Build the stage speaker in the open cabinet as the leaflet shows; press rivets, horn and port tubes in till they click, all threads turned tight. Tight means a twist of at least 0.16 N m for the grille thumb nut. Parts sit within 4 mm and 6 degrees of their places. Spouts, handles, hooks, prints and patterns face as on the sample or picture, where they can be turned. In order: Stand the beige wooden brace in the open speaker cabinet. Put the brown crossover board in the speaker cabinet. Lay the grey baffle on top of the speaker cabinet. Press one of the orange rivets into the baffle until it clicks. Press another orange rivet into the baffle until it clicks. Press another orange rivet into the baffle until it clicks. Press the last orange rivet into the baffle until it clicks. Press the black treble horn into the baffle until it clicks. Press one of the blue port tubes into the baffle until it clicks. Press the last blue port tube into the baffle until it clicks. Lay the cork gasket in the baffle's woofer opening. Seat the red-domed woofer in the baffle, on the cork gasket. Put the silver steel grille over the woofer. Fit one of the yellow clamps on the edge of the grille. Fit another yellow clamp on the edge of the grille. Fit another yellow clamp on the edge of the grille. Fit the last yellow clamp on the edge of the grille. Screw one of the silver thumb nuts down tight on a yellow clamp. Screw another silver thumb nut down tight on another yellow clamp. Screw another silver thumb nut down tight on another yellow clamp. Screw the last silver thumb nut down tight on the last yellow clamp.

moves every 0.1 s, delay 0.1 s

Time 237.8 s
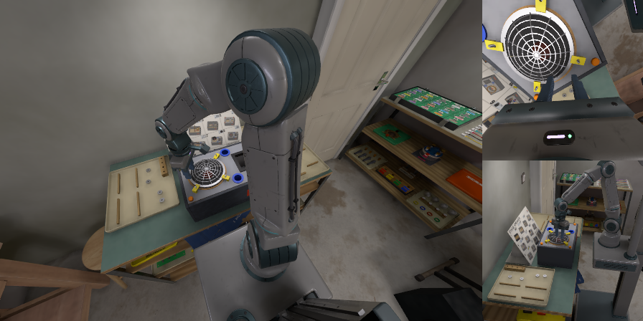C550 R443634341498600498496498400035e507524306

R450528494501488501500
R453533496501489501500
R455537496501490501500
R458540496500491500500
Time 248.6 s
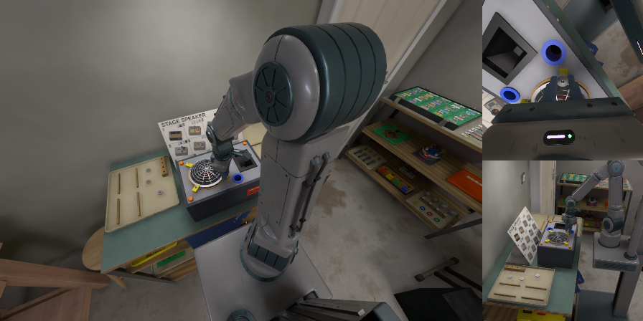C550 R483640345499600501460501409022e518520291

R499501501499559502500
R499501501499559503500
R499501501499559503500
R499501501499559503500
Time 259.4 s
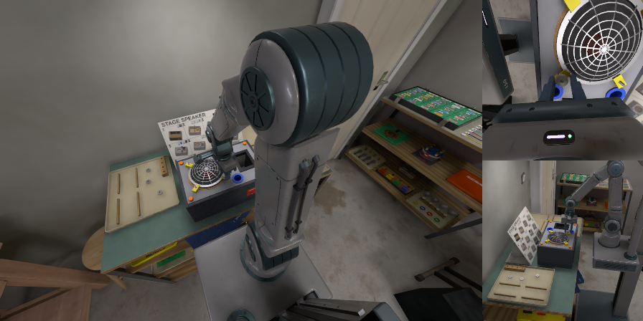C550 R483640346499600501428499570030e515520290

R500500500500444500500
R500500500500443500500
R501500500501443499500
R501500500501443499500
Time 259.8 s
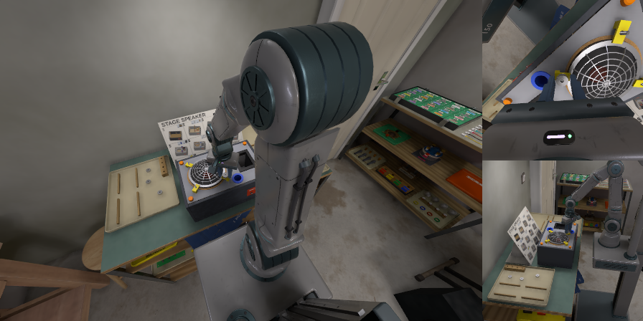C550 R483640346499600501400499497030e515520290

R500500500501443499500
R500500500500444499500
R500500500500444499500
R500500500501443499500
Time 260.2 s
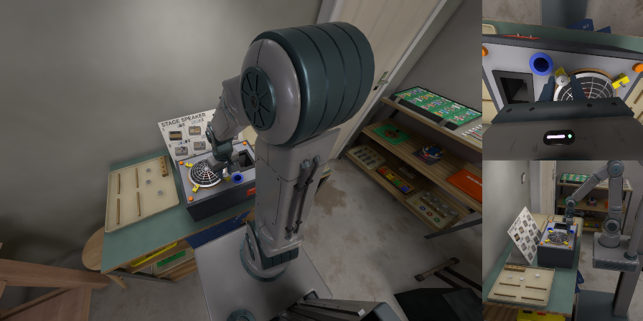C550 R483640346499600501432500427030e515520290

R500500500501443499500
R500500500501443499500
R500500500500444499500
R500500500500444499500
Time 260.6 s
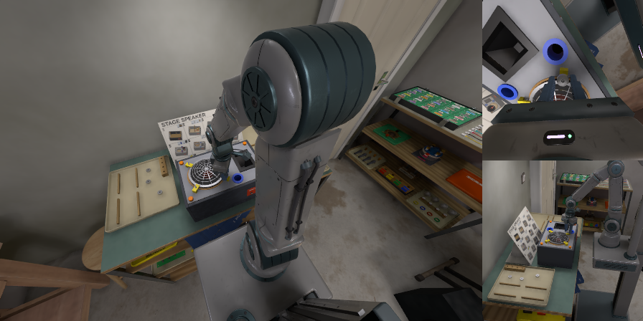C550 R483640346499600502505502400030e515520290

R500500500501443499500
R500500500501443499500
R500500500501443499500
R500499500500444499500
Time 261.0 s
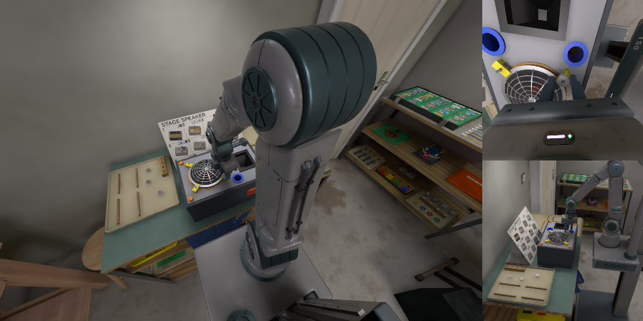C550 R483640346498600503575503434030e515520290

R500500500500444499500
R500500500501443499500
R500500500501443499500
R500500500501447499500
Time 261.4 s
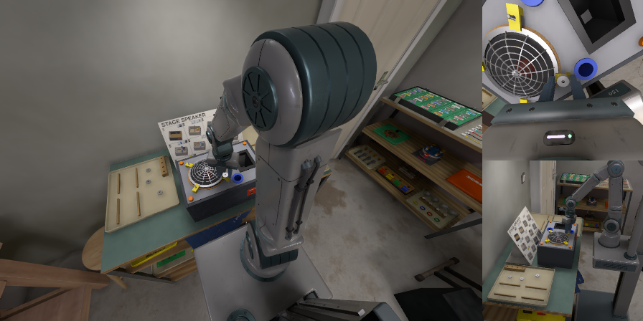C550 R483640346498600502600502508030e516520290

R500500500500466499500
R500500500500486500500
hold
R501500500500500500500
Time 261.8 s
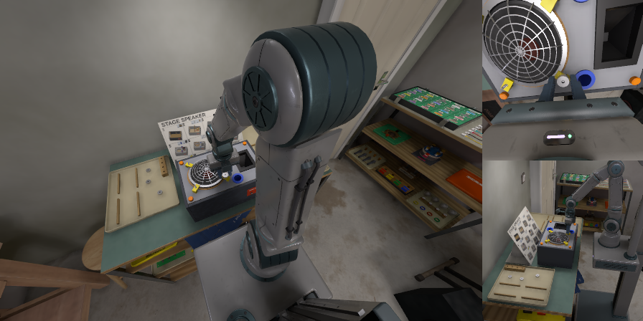C550 R483640346498600502593501537030e516520290

R501500500500504500493
R500500500500522500500
R500500500500542501493
R500500500499554501500
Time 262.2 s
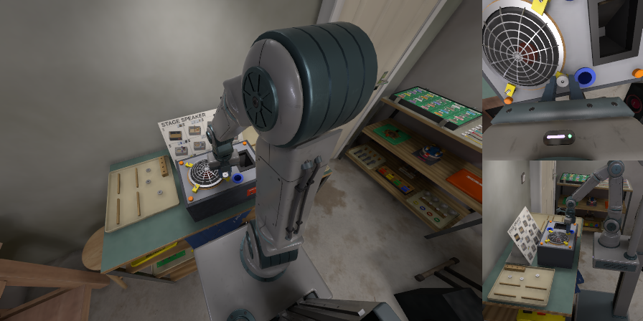C550 R483640346498600502600501510023e515520290

R500500500499557501493
R500500500500557502504
R499500500500557502500
R499500500500557502500
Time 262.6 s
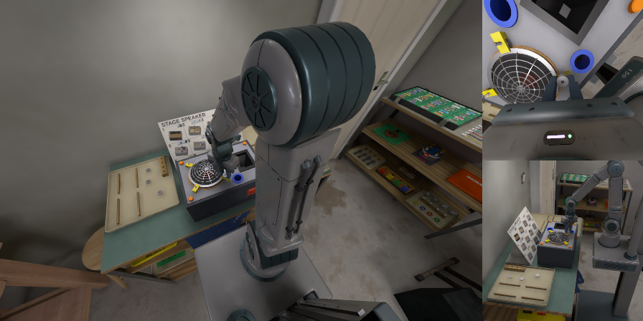C550 R483640346500600502576501435023e515520290

R499500500500557503500
R499500500501557503500
R499500500501557502500
R499500501501556502500
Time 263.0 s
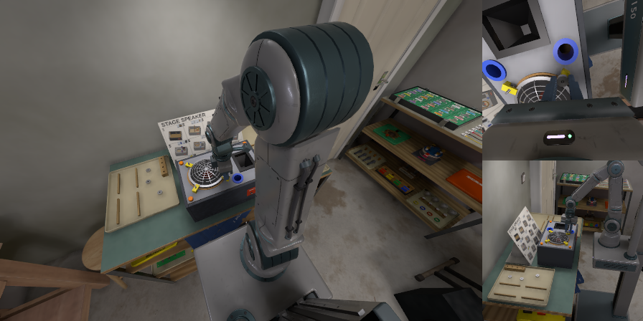C550 R483640345500600501507501400023e515520290

R499500501501556502500
R499500501501557502500
R499500501501557501500
R499500501501557502500
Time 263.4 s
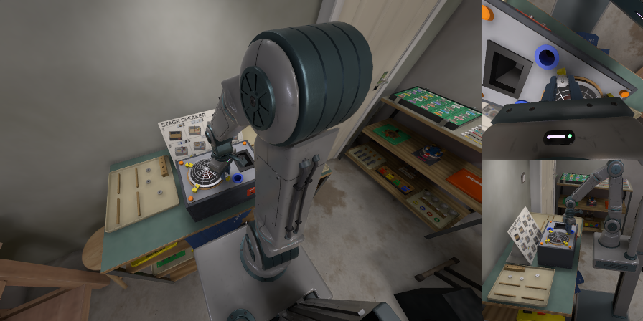C550 R483640345500600501433501425023e515520290

R499500501500557502500
R499500501500556502500
R499500501500556502500
R499500501500557502500
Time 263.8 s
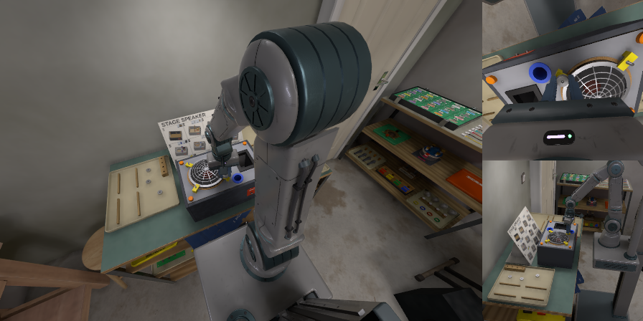C550 R483640345500600501400500495023e515520291

R500500501500557502500
R500500501501557503500
R500500501501557503500
R500500501501557502500
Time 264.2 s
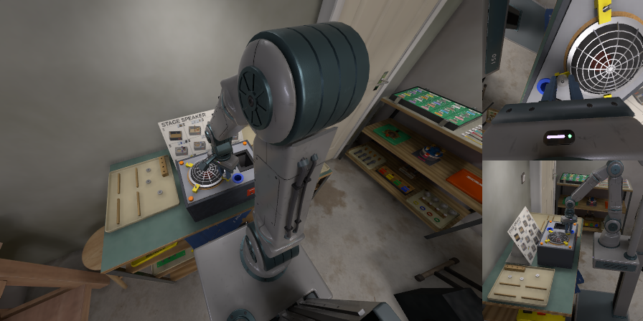C550 R483640345500600500427500569023e515520291

R500500501501556502500
R500500501501556502500
R500500501501557502500
R500500501501557501500
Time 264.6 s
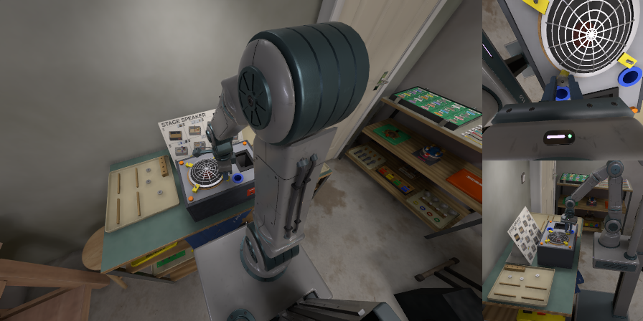C550 R483640346499600500498500600023e515520291

R500500501501557501500
R500500501501556501500
R500500500501553501500
R500500500501535501500
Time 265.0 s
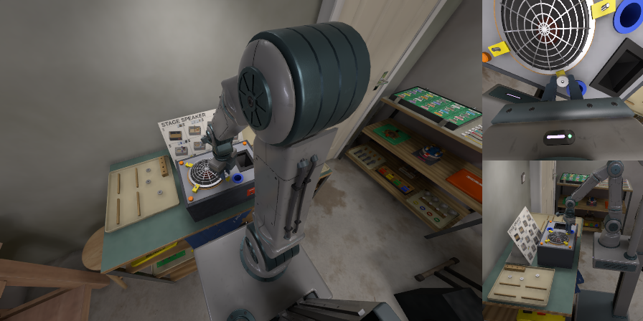C550 R483640346499600501569500572023e515520290

hold
hold
hold
R500500500501478500510
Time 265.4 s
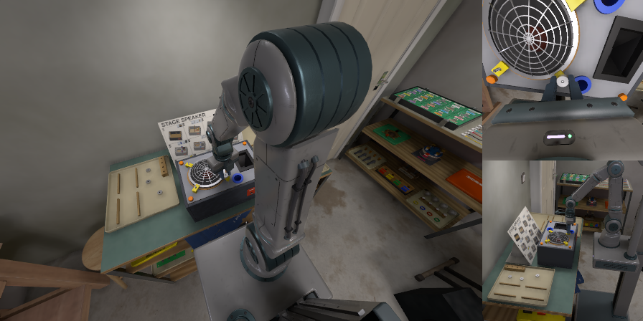C550 R483640346498600501577500563023e515520290

R500500500501456500507
R500500500501444499500
R500500500501443499500
R500500500500443499500
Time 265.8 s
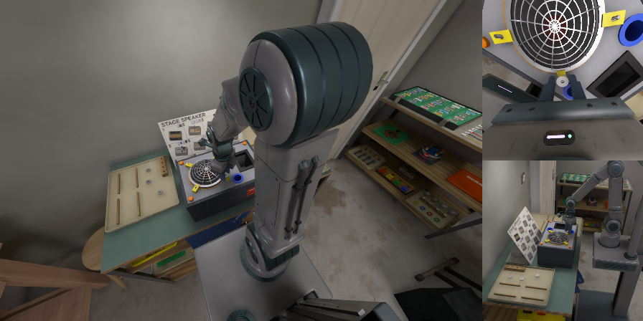C550 R483640346498600502519499598030e515520290

R501500500500444499500
R500500500500444499500
R500499500501443499500
R500499500500443499500
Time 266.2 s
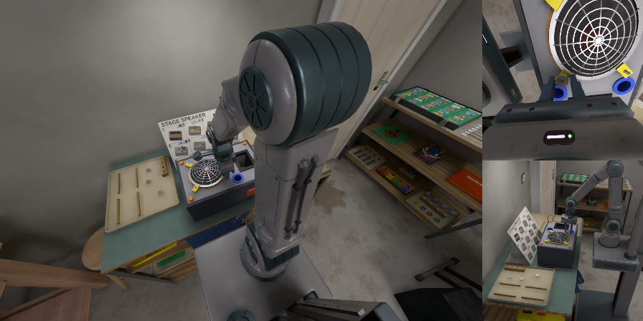C550 R483640346499600501444498583030e515520290

R500500500500443499500
R500500500500443499500
R500500500501443499500
R501500500501444499500
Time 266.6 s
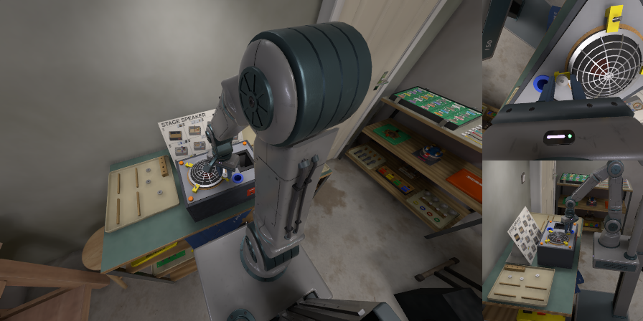C550 R483640345499600501401499517030e515520290

R501500500500444499500
R500500501500443499500
R500500501500443499500
R500500500501443499500
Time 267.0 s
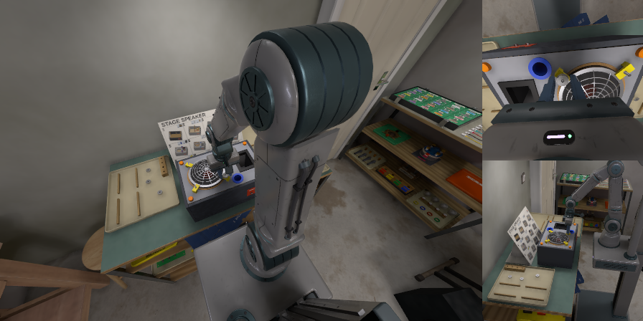C550 R483640346499600502419500441030e515520290

R500500500501444499500
R500500500500444499500
R500500500500443499500
R500500500500443499500
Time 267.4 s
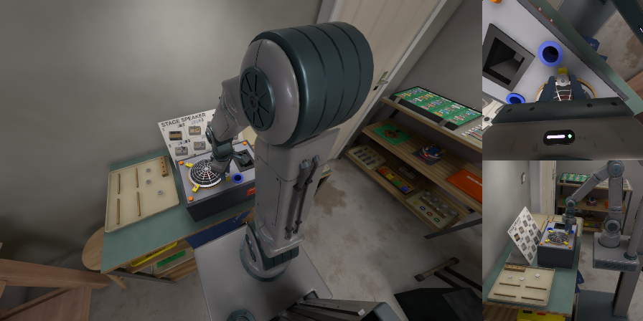C550 R483640346499600502485502401030e515520290

R500500500501443499500
R500500500501444499500
R500500500501444499500
R500500500500443499500
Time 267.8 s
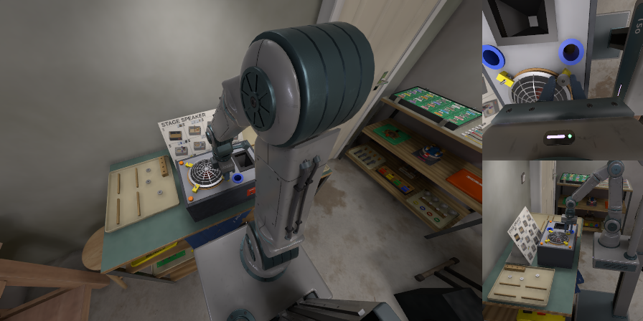C550 R483640346499600503560503420030e515520290

R500500500500443499500
R500500500500443499500
R500500500501444499500
R500500500501443499500
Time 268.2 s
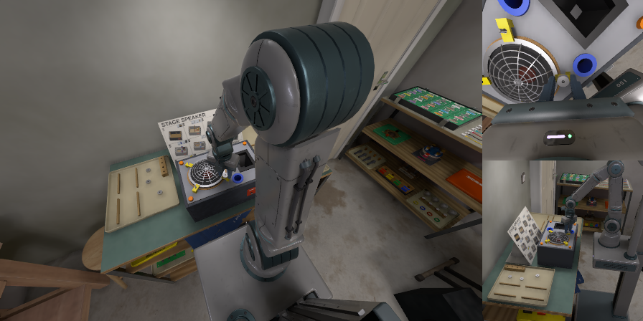C550 R483640346498600502599502487030e515520290

R500500500501447499500
R500500500500466500500
R500500500500486500500
hold
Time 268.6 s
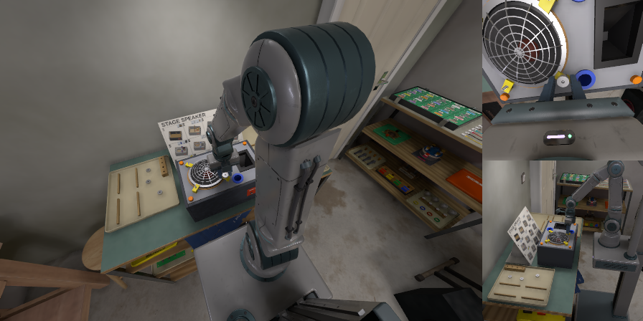C550 R483640346498600502593501537030e515520290

hold
R500500499500522500493
R501500500499544501500
R501500500499556501500
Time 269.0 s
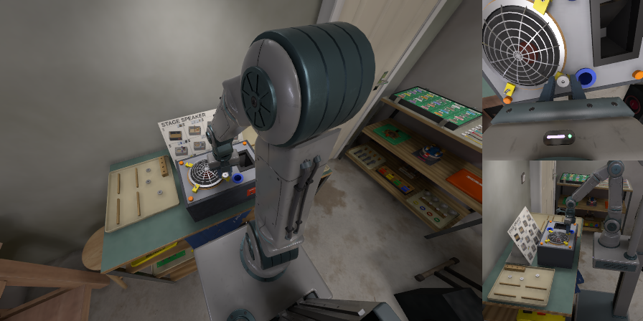C550 R483640346498600502600502510030e515520290

R500500500500557501500
R500500500500557501500
R499500500500557501493
R499500500499557501500
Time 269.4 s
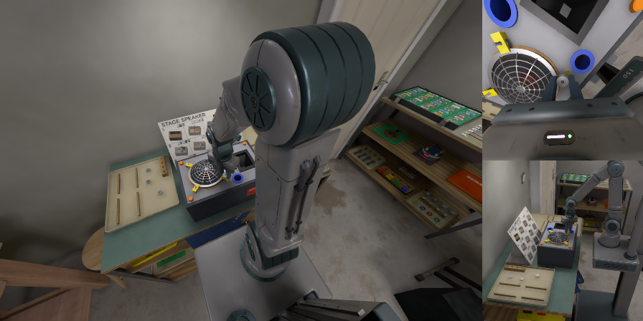C550 R483640346499600503576502435023e515520290

R499500500499557502493
R499500500500556502504
R499500500500556502500
R499500501500557502500
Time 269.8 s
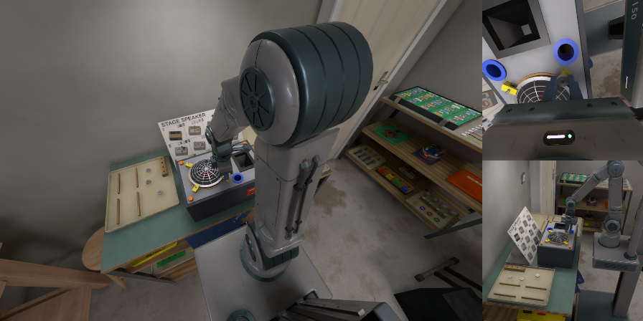C550 R483640345501600502507502400022e515520290

R499500501500557503500
R499500501501557503500
R499500501501557502500
R499500501500557502500
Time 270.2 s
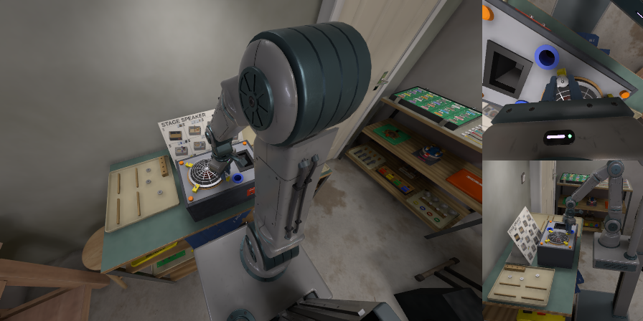C550 R483640345501600501433501425022e514520290

R499500501500557502500
R499500501501557502500
R499500501501557503500
R499500501501556503500
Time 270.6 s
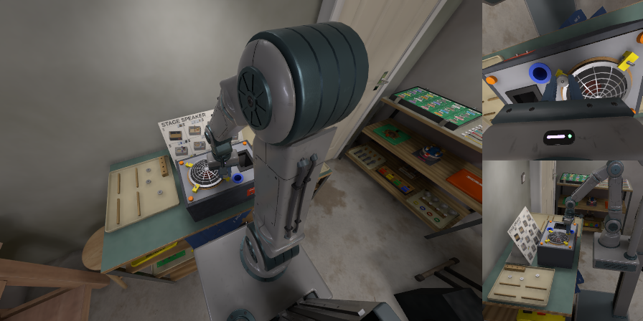C550 R483641345501600501400501496022e514520291

R500500501501556503500
R500500501501557503500
R500500501501557503500
R500500501501557503500
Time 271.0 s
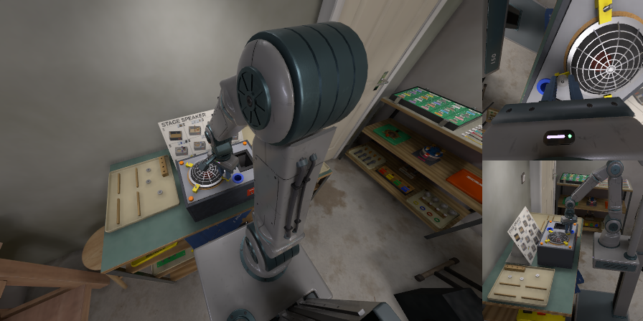C550 R483641345500600500427500568022e514520291

R500500501501557503500
R500500501501557502500
R500500501501557502500
R500500501502556502500
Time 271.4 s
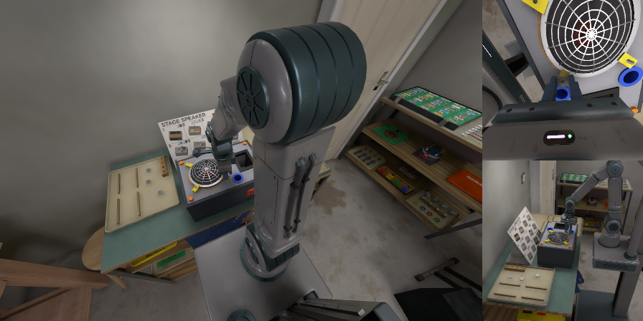C550 R483641345499600500498500600022e514520291

R500500501502556502500
R500500501501557501500
R500500500501553501500
R500500500501534501500
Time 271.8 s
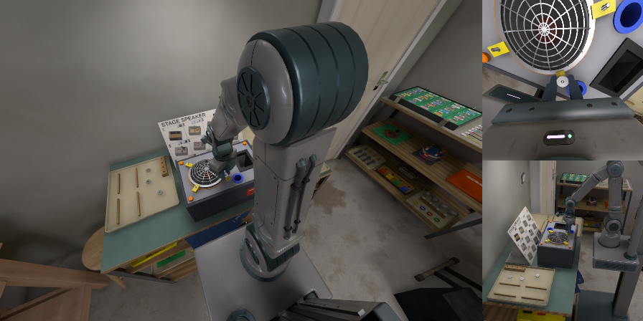C550 R483641346499600501569500572022e514520290

R500500500501514501500
hold
hold
R500499500501478500510
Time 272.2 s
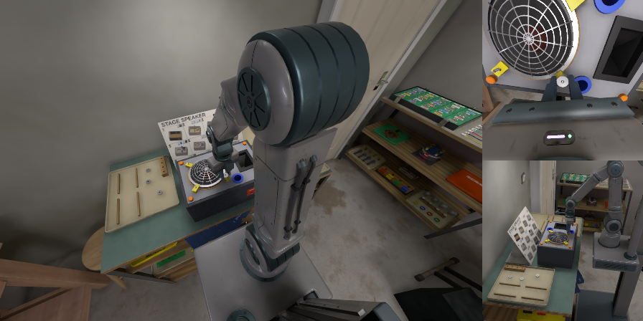C550 R483641346498600501578500563022e514520290

R500499500501456500507
R500500500501444500500
R500500500501443499500
R500500500501443499500
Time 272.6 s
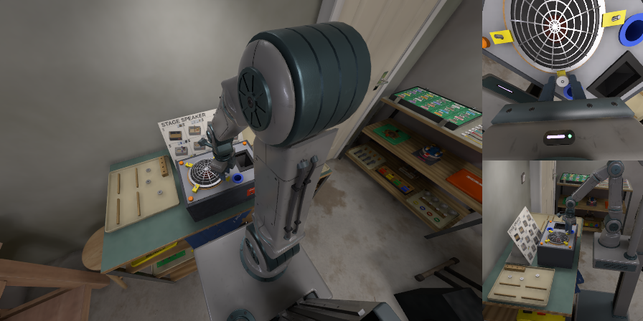C550 R483641346498600501520499598029e514520290

R500500500501443499500
R501500500500444499500
R501500500500444499500
R500500500500443499500
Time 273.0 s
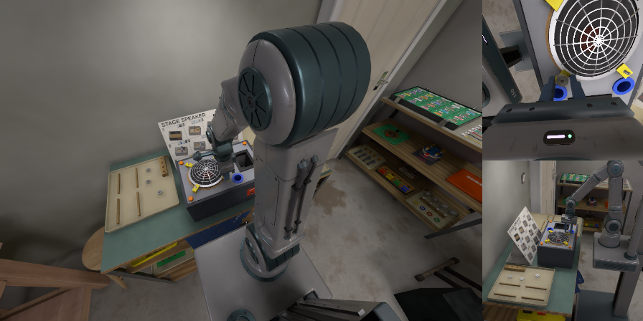C550 R483641346499600501444498583029e515520290

R500500500500443499500
R500500500500443499500
R500500500500444499500
R500500500501443499500
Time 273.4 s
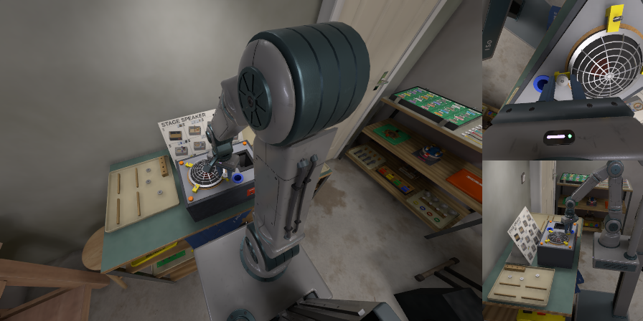C550 R483641346499600501402499517029e514520290

R500500500501443499500
R500500500500443499500
R500500500500444499500
R500500501500444499500
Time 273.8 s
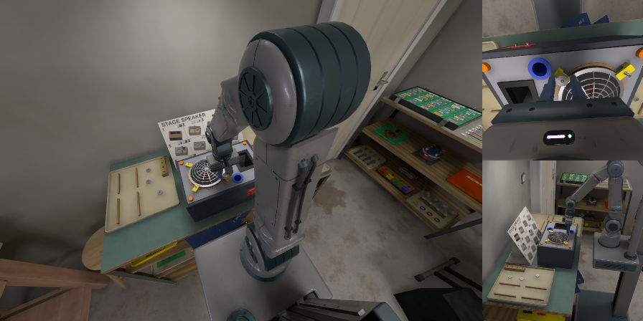C550 R483641346499600502419500442029e515520290

R501500500501443499500
R500500500501443499500
R500500500500443499500
R500500500500444499500
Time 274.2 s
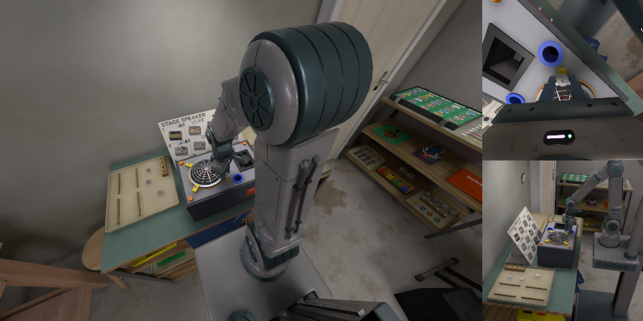C550 R483641346499600502485502401029e515520290

R500500500500444499500
R500499500501443499500
R500499500501443499500
R500500500501443499500
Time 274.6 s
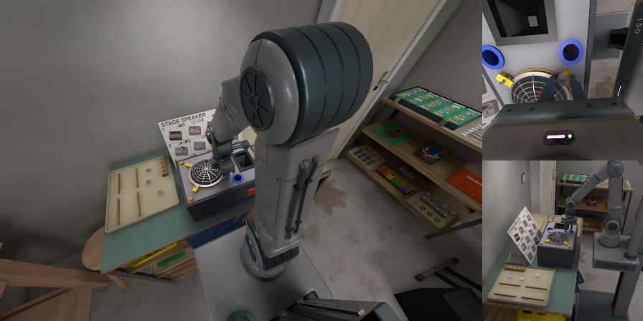C550 R483640346499600503561503420029e515520290

R500500500500444499500
R500500500500444499500
R500500500500443499500
R500500500501443499500
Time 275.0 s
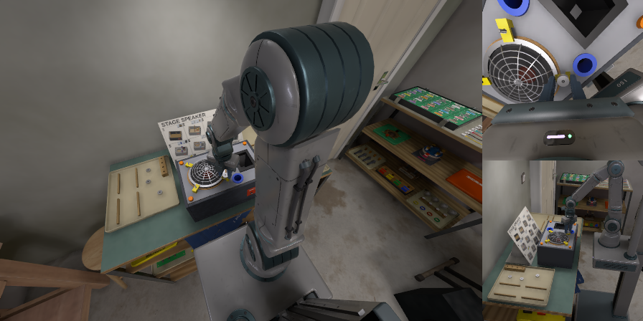C550 R483640346498600502599502487029e515520290

R500500500501447499500
R501500500500466500500
R501500500500486500500
R500500500
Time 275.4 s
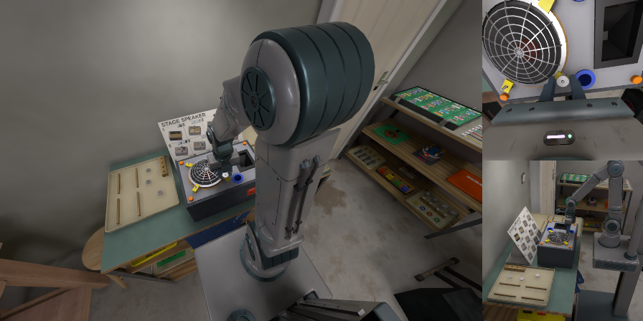C550 R483640346498600502593501537029e515520290

hold
hold
hold
R500500500499522500493
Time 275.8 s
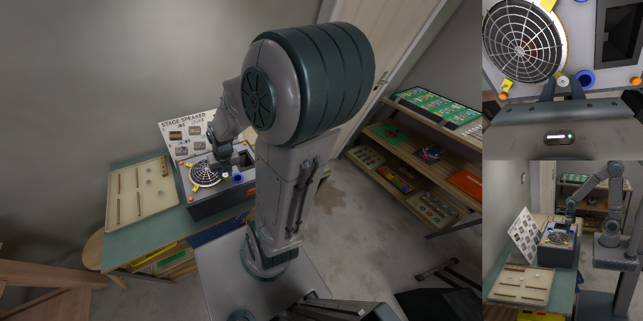C550 R483640346498600502593501537029e515520290

R500500500499545501500
R500500500500557501493
R500500500500558501500
R500500500500558502493
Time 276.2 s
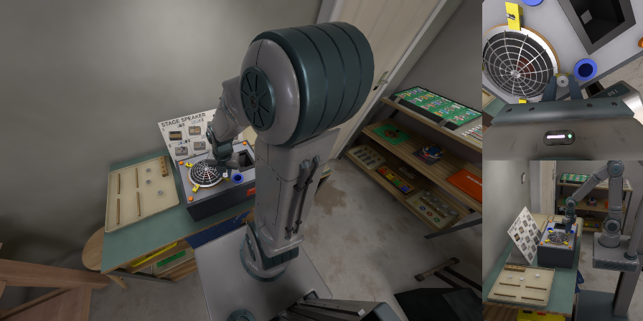C550 R483641346499600502595502469022e515520290

R499500500500559502504
R499500500500559502500
R499500500500558503500
R499500500500558503500
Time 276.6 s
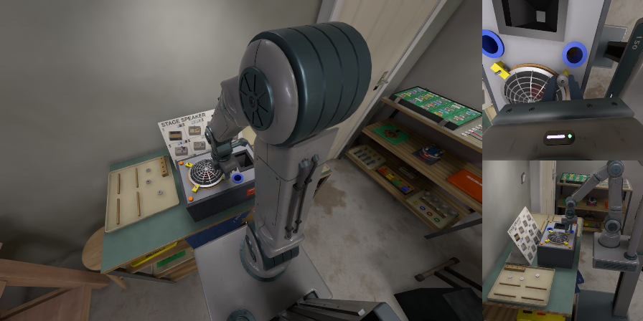C550 R483641346500600502542501409023e515520290

R499500500501558503500
R499500501501558502500
R499500501501558502500
R499500501501558502500
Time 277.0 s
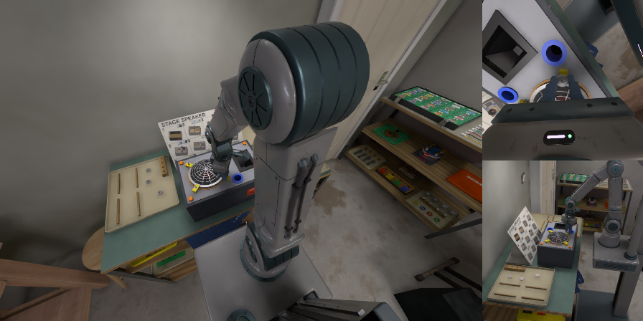C550 R483641346500600501462501407022e514520291

R499500501501558502500
R499500501501558502500
R499500501501559502500
R499500501501559502500
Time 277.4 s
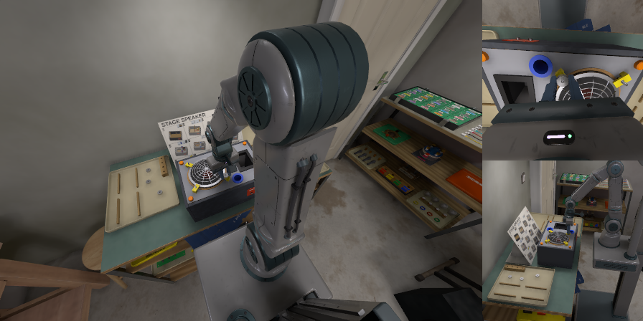C550 R483641345500600501407500464022e514520291

R499500501501558502500
R500500501501558502500
R500500501501556502500
R500500501501548502500
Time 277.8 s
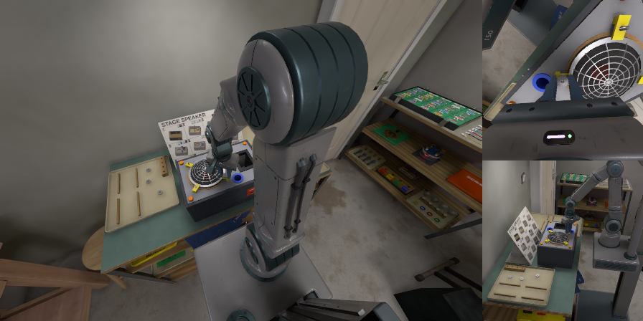C550 R483641345500600501410500543022e514520291

R500500501501538502500
R500500501501533502500
R500500501501532502500
R500500501501532502500
